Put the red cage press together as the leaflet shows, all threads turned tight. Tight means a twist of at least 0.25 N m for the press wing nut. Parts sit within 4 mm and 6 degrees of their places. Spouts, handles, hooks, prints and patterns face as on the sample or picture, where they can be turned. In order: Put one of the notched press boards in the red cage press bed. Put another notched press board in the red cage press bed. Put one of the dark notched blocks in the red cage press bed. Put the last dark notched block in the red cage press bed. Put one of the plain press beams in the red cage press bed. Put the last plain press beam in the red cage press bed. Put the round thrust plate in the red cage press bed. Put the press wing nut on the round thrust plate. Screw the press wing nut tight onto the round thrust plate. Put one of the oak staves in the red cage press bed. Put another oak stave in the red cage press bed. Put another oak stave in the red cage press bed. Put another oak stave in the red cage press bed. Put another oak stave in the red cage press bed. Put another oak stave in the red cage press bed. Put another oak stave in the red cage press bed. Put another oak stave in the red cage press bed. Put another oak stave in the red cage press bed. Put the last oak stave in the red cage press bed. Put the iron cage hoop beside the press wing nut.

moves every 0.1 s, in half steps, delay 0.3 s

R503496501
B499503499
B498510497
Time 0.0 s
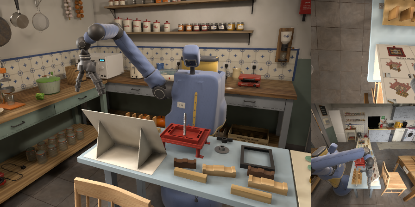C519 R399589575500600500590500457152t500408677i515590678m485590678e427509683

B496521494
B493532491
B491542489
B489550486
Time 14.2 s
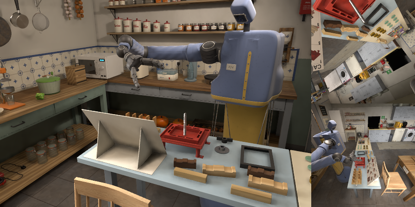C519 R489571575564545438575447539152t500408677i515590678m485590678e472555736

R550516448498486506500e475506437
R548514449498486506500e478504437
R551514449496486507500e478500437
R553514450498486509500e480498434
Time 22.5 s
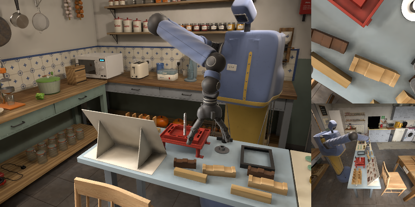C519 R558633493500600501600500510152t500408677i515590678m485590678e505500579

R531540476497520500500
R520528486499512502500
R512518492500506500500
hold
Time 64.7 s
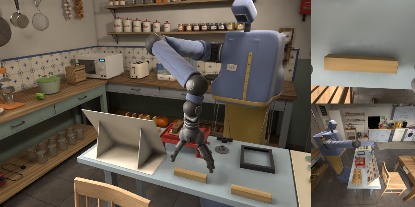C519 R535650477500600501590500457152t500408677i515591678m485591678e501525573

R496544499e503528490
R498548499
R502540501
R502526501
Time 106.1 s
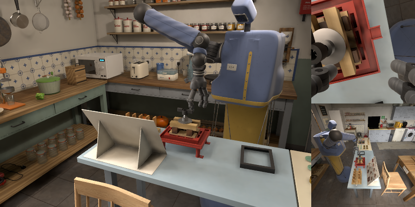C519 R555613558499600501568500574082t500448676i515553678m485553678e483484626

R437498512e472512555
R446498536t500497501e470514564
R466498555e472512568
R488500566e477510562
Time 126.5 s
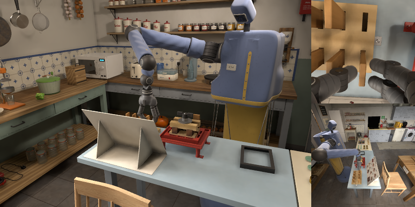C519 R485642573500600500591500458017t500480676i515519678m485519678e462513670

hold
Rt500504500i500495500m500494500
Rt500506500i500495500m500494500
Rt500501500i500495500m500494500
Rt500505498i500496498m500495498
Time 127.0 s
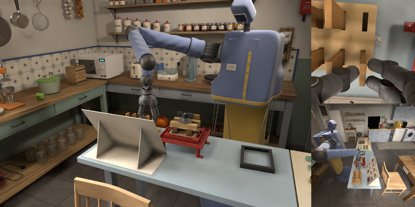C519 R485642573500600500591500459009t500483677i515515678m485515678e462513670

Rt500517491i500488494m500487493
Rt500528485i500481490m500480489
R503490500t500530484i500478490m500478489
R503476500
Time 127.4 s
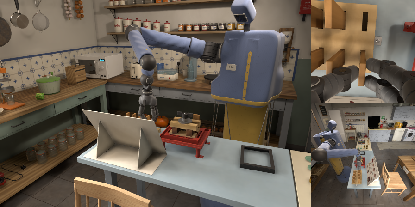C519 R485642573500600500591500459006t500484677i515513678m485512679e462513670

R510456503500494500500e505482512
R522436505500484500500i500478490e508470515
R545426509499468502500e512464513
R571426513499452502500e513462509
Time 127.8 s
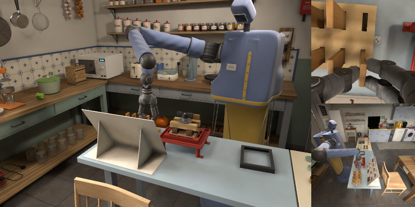C519 R485639573500600500591500459003t500486676i515512677m485511678e462513670

R588436517502440501500e513464500
R592444515503434500500e512464492
R591454514503432500500e513466488
R589456510501434498500e513468485
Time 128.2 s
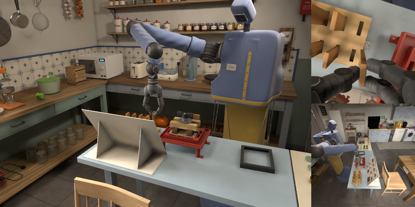C519 R495625575500600499599500485003t500486676i515512678m485511678e464505673

R589460507501434498500e515468476
R591462498501432498500e516464466
R593470487501432498500e520464449
R594476472501434498500e523466433
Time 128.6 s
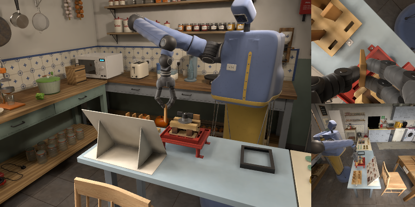C519 R513615578499600500595501532003t500486676i515512678m485511678e468497670

R589488460501440498500e523472420
R579500454500448500500e520484417
R562514458500458500500e514498425
R543528468500468497500e507512443
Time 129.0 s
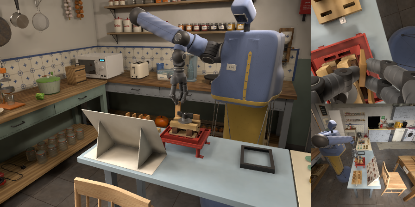C519 R532610574499600500569500573003t500486676i515512678m485511678e473487658

R526530482500478497500
R514524493498486499500
R507514498
hold
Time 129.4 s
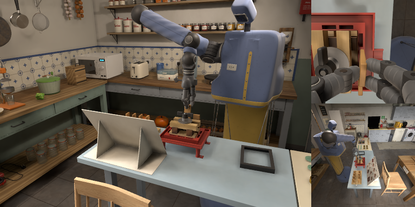C519 R543614566500600501546499589003t500486676i515512678m485511678e477484641

hold
hold
hold
R503508500501496498500
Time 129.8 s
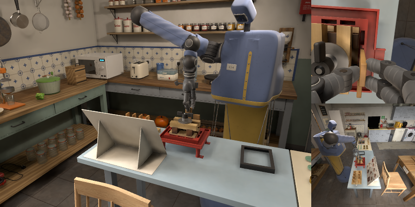C519 R544617566500600500542500591003t500486676i515512678m485511678e477487638

R503518500501492498500
R503528500
R503530500
R503526500
R503518500
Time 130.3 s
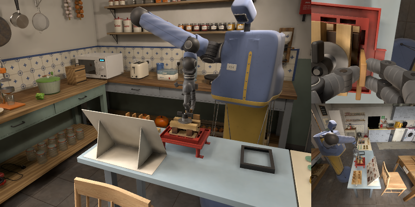C519 R544619566501600501539499592003t500486676i515512678m485511678e476488637

R504508501
hold
hold
hold
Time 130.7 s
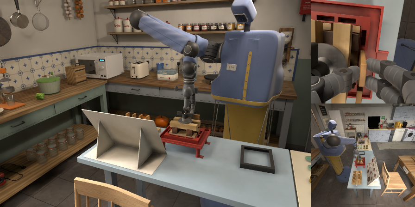C519 R544625565501600501539499592003t500486676i515512678m485511678e475492634

Rt500515493i500488495m500488495
Rt500499500i500499500m500499500
Rt500499500i500501500m500501500
Rt500498500i500503500m500503500
Rt500498500i500504500m500504500
Rt500496500i500505500m500506500
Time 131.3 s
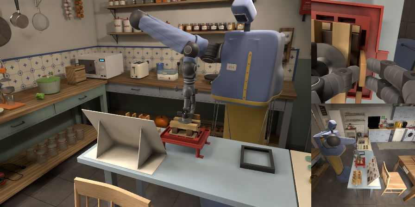C519 R544625566501600501539499592005t500484676i515513678m485512678e475492634

hold
Rt500497500
Rt500497500
hold
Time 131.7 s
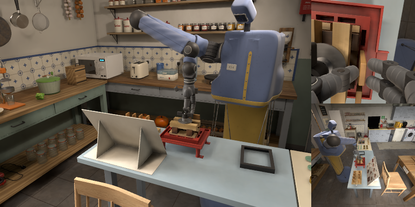C519 R544625566501600501539499592012t500482676i515517678m485516678e475492634

R501490498t500497501
R501476498t500496501e500490516
R495462503500504500500e500482531
R481454513500514500500t500501500e494482553
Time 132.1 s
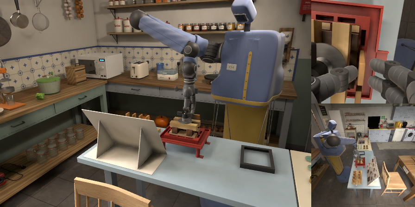C519 R544625566501600500539499592017t500480676i515519678m485519678e475492634

R457464526500530500500e483496575
R429488540500546500500e471520593
R413510547500558500500e464538601
R409522549502566501500e467546595
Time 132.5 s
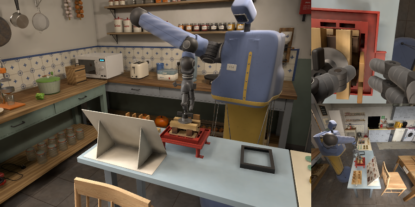C519 R541617567501600500545500589019t500478677i515519678m485519678e475489640

R413524547502570501500e472546589
R418524544502572501500e477544586
R420524542500572503500
R420526545500570503500
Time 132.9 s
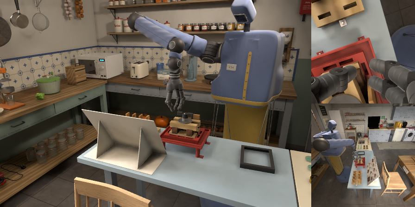C519 R523620577502600500578499562018t500479677i515519678m485519678e469495660

R417526545500570503500
R413528547502570501500e491548579
R416530544502566501500e495544571
R423530542500558503500e497544566
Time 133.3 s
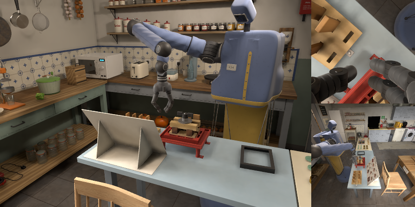C519 R505626586501600499599499515018t500479677i515519678m485519678e465504678

R436534535500546503500e497542553
R452538525500532503500
R474536515500520503500
R492528504
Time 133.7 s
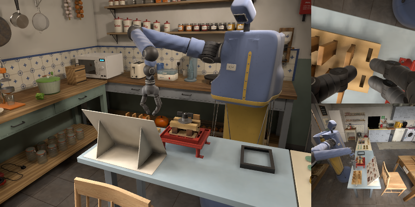C519 R487633595501600500595499470018t500479677i515519678m485519678e463514693

R502516501
R503504500
hold
R504498501500500500500
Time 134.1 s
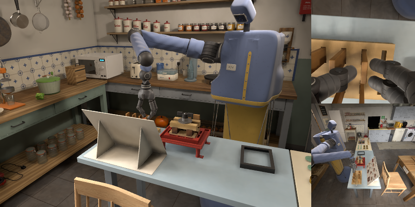C519 R482641598500600500591500458018t500479677i515519678m485519678e463519697

R504498501
Rt500505500i500495500m500494500
hold
Rt500505500i500495500m500494500
Rt500505500i500495500m500494500
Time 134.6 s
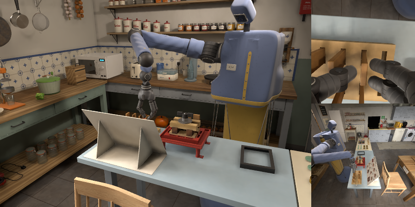C519 R482641598500600500591500458017t500479677i515519678m485519678e463520697

Rt500501500i500495500m500494500
Rt500506497i500496498m500495497
Rt500517491i500488494m500487493
Rt500528485i500481490m500480489
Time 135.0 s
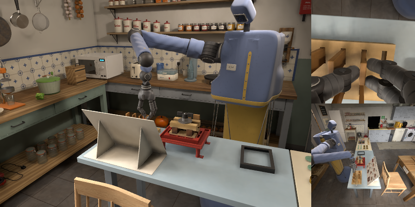C519 R482641598500600500591500458007t500484677i515514679m485513679e463520697

R503490500t500529484i500478489m500478489
R502478501t500528485i500479490
R506456500500494500500
R510434498500484500500e508476509
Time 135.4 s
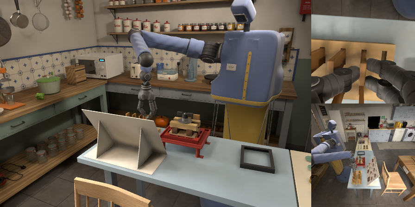C519 R482641598500600500591500459004t500486676i515512677m485512678e463520697

R525422489502468501500e508462496
R546424476502450501500e507456480
R564438468500440500500e508454462
R571454463500436500500e506458453
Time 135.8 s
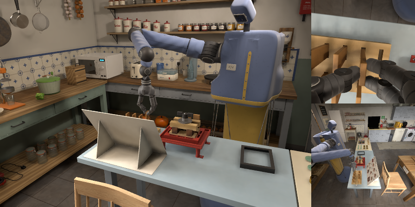C519 R483631598500600500594500466003t500486676i515512677m485512678e464517699

R575468461500434500500e504464446
R575480461500434500500e504470440
R575484464501436498500e505472439
R575486464501436498500e506474437
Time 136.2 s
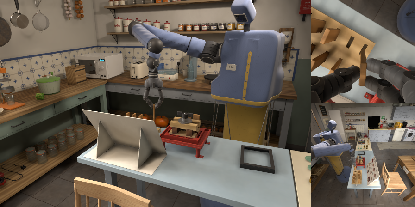C519 R496620591500600500600500509003t500486676i515512677m485512678e465507691

R576488463498436499500e509476437
R578488461498436499500e511472438
R578488461498440499500
R575488464500446500500
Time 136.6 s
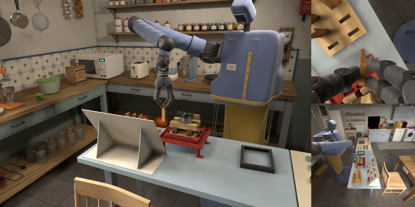C519 R511617583500600500585500553003t500486676i515512677m485512678e467499677

R567492468500456500500
R555496473498466499500e512488452
R542502481498476499500
R527504489498486499500
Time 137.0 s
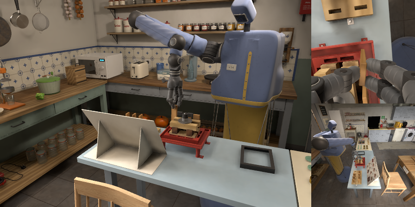C519 R526615575500600500555500583003t500486676i515512677m485512678e470492661

R518504494500494497500
hold
R503496500500500500500
hold
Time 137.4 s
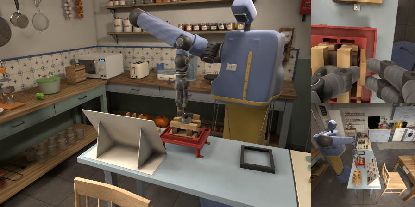C519 R533616571500600500542500591003t500486676i515512677m485512678e473489651

hold
R503508500499498502500
R503520500499496502500
R503528500499496502500
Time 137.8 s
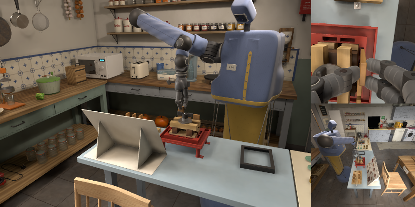C519 R533616571501600500542500591003t500486676i515512677m485512678e473489650

R501530498
R503526500
R503518500e498508496
R504510501e500504497
